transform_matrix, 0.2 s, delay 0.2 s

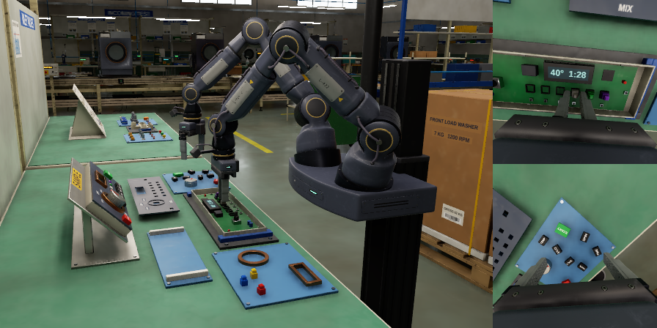R 446 -405 919, 0 0 -100, -70 -71 -1, 110. L 432 -37 863, 0 0 -100, 1 -100 0, 19. Base. Camera 795 1245 1302, -31 -92 -24, -95 32 1
right matrix: 0.711 -0.703 0.005 0.446 -0.703 -0.711 0.003 -0.405 0.001 -0.006 -1.000 0.919; gripper: 0.110
left matrix: 1.000 0.015 0.000 0.432 0.015 -1.000 -0.003 -0.037 0.000 0.003 -1.000 0.863; gripper: 0.019
base: 0.000 0.000 0.000

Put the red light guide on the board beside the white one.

right matrix: 0.711 -0.703 0.005 0.446 -0.703 -0.711 0.003 -0.404 0.001 -0.006 -1.000 0.919
left matrix: 0.999 0.032 0.000 0.440 0.032 -0.999 -0.003 0.020 0.000 0.003 -1.000 0.893; gripper: 0.023
